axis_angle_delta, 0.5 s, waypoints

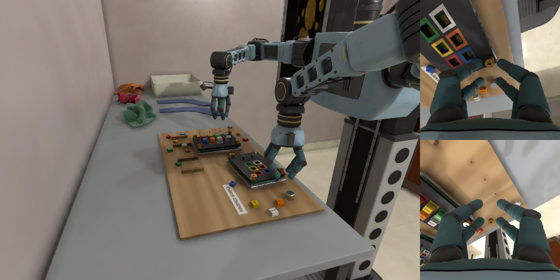R 382 -318 93, 0 0 -100, -62 -78 0, 22, tips 18 -19 131, 19 19 131, -19 19 131, -19 -19 131. L 338 113 56, 3 6 -100, -93 36 0, 23, tips 19 19 131, 19 -20 131, -19 -18 131, -19 18 131. Base. Camera 693 629 403, -25 -89 -39, -96 27 0

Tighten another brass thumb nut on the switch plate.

right position: 0.0 0.0 0.0; gripper: 2.2; thumb: 0.0 0.0 -0.1; index: 0.0 0.0 0.0; middle: 0.0 0.0 0.0; ring: 0.0 0.0 0.0
left position: -2.2 -0.6 -0.1; rotation: 0.00 0.00 1.00 74.4; gripper: 2.2; thumb: 0.0 0.0 0.0; index: 0.0 0.1 0.0; middle: 0.0 0.0 0.0; ring: 0.0 0.1 0.0
base: 0.0 0.0 0.0
